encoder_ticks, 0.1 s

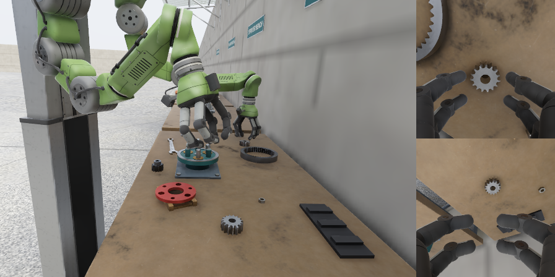R joints 18 -11 57 82 134 129 42, 542 -349 196, 40 -13 -91, 29 96 -1, 26, tips 19 -21 130, 18 21 130, -18 21 130, -18 -21 131. L joints 17 14 48 33 141 117 95, 572 350 51, 0 0 -100, -87 49 0, 52, tips 18 34 146, 18 -34 147, -18 -34 147, -18 34 147. Torso joints 787. Base. Camera 628 -853 346, -19 95 -26, 98 21 5
2255,1924,2694,2978,3570,3513,2528,26,19,-21,130,18,21,130,-18,21,130,-18,-21,131,2244,2211,2589,2425,3649,3378,3124,52,18,34,146,18,-34,147,-18,-34,147,-18,34,147,787,0,0,2048

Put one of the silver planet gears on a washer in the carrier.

2255,1924,2694,2978,3570,3513,2527,26,19,-21,130,18,22,131,-18,21,131,-18,-22,131,2243,2218,2557,2426,3669,3342,3128,48,18,31,146,18,-31,147,-18,-31,147,-18,31,147,787,0,0,2048
